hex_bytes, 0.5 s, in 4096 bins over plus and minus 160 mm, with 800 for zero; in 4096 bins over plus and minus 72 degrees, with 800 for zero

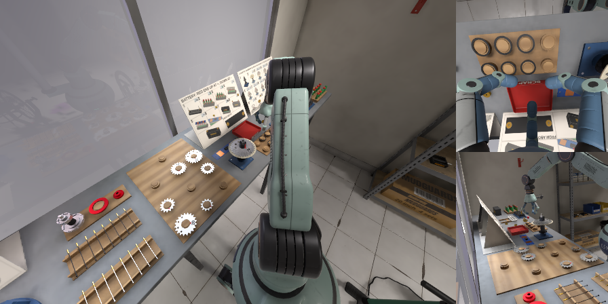R 204 558 694, 0 100 -1, -97 -1 -24, 49, tips 0 -34 135, 27 16 133, -28 16 132. Base. Camera 673, 0 74 67, 100 0 0

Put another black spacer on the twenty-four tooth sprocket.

7C07B6B1A7F68007C5ABA80080A7FC7FE7F08008037FD80C800800800
